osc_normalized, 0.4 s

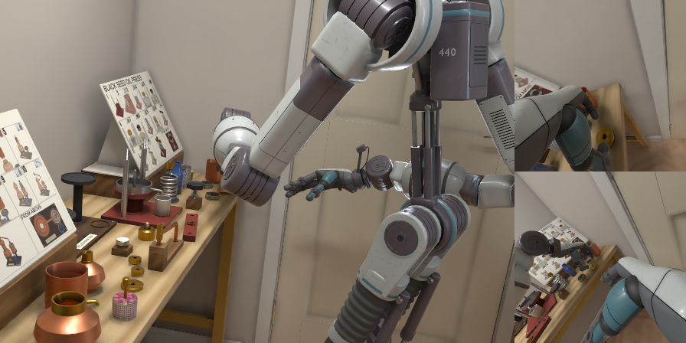R 390 -167 68, 37 83 -42, 87 -46 -16, 119, tips 21 -14 152, 30 130 154, 6 130 154. L 669 -148 32, 0 -1 -100, -82 57 0, 34, tips 23 -20 139, 23 -96 141, 9 -54 93. Base. Camera -663 1419 634, 59 -76 -26, -77 -63 11

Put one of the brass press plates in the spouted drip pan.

[0.000, 0.000, 0.000, 0.000, 0.000, 0.000, -1.00, 0.000, 0.000, 0.000, 0.000, 0.000, 0.000, 0.000, 0.000, 0.000, 0.004, -0.002, -0.043, 0.000, 0.000, 0.000, 0.42, 0.000, 0.000, 0.000, 0.000, 0.000, 0.000, 0.000, 0.000, 0.000, 0.000, 0.000, 0.000]
